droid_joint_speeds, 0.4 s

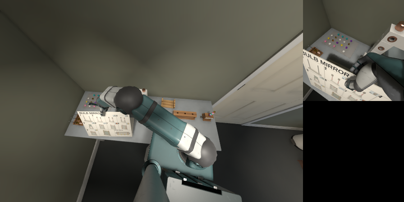R joints -73 59 80 21 76, 213 637 255, -52 29 -80, 85 15 -50, 30, tips 15 24 124, 21 70 125, 4 70 125. Torso joints 875. Base. Head 12 62. Camera 3 187 1028, 46 10 -88, 22 -98 0

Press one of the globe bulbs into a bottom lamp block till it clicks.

[0.05, -0.10, -0.02, 0.12, 0.00, 0.68, 0.000, 0.000, 0.000, 0.000, 0.000, 0.000, 0.000, 0.000, 0.000, 0.000, 0.000, 0.000, 0.000, 0.00, 0.00]
